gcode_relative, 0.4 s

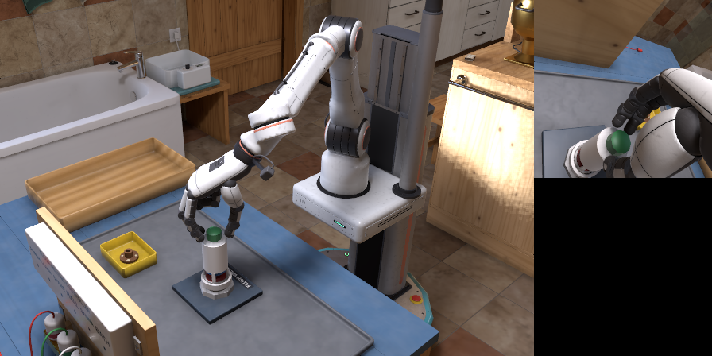R 661 147 194, -1 -1 -100, 79 -61 -1, 44, tips 21 34 177, 34 99 178, 9 99 178, -14 58 91, -30 55 83. Base. Camera 1261 1040 972, -55 -66 -51, -76 65 0

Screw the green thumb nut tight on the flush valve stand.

G91 G1 X-0.9 Y0.4 Z0.0 A0.5 B0.2 C29.3 S44.4
M100 (index) -1.0 -0.1 0.0
M100 (ring) 0.0 -1.0 1.8
M100 (little) -0.8 0.5 1.2
